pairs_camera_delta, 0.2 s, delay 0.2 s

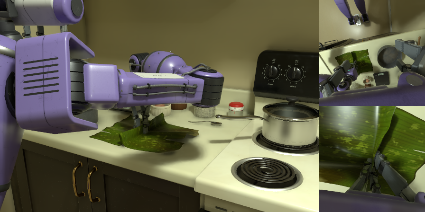R -59 85 1211, 2 96 29, -86 -13 49, 3. L -357 -199 1056, 2 96 29, -86 -13 50, 128. Camera 452, -2 -96 -29

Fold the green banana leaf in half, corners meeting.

R: position x=-9 y=-44 z=-8 rotation rx=+1.7 ry=-1.0 rz=+3.1 grip=+3 | L: position x=+0 y=+0 z=+0
